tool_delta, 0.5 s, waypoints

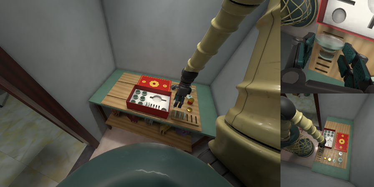R 274 542 425, -6 98 -16, 30 18 94, 61. Base. Head -14 47. Camera 732, 0 73 69, 100 0 0

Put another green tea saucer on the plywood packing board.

R386506533500499500490 B500500500 E501500
